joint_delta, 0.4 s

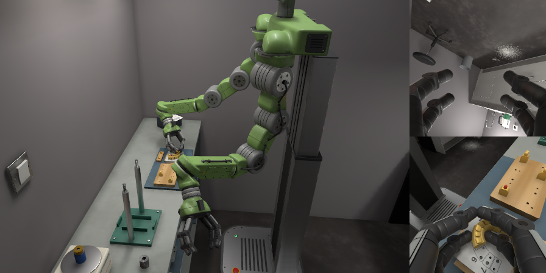R joints 11 34 4 38 96 -145 17, 481 -127 846, -42 66 -63, 84 54 1, 0, tips 18 -7 146, 18 6 146, -18 15 147, -18 -15 147. L joints 40 -8 28 91 98 110 138, 285 611 956, -30 70 -64, -78 -57 -26, 66, tips 18 41 147, 18 -41 147, -18 -41 147, -18 41 147. Torso joints 777. Base. Camera 228 1288 1711, 7 -87 -48, -100 -9 1

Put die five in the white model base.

R500507490497489512487500t500502499i500497499m500494498r500507498 L500500500500500500500501t500500500i500500500m500500500r500500500 B500500500
